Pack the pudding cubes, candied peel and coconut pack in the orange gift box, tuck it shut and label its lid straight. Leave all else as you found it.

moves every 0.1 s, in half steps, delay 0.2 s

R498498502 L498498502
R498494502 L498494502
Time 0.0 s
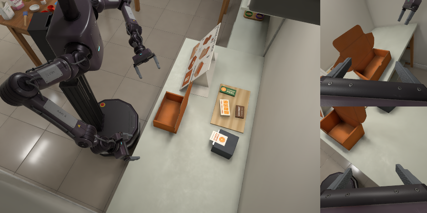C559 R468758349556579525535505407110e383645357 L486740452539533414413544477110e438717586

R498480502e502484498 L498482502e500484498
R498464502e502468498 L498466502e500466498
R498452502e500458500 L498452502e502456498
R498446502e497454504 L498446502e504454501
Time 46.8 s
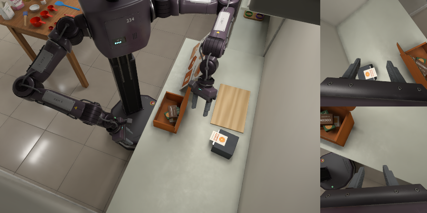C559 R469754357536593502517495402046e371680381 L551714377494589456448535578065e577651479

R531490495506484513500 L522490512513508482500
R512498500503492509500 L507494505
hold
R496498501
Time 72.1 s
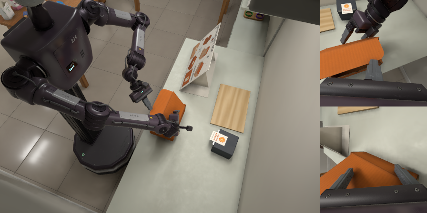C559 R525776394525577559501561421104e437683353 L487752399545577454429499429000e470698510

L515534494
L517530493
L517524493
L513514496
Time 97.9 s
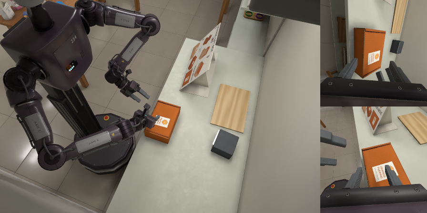C559 R490757396538567564586500449058e399694315 L478755418570567475563426477080e487677478

hold
hold
R498498502
hold
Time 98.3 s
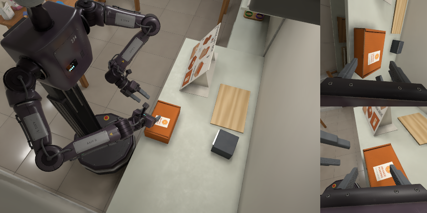C559 R490756396538567564586500449080e399694315 L478755418570567475563426477080e487677478

hold
hold
hold
hold
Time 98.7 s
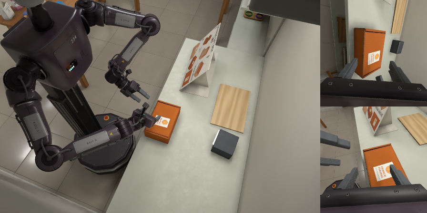C559 R489756396538567564586500449080e399694315 L478755418570567475563426477080e487677478

hold
hold
hold
hold
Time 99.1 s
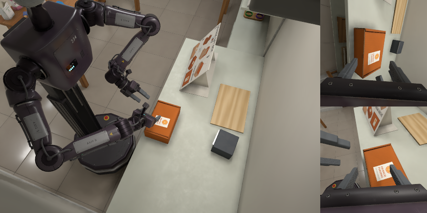C559 R489756396538567564586500449080e399694315 L478755418570567475563426477080e487677478

done
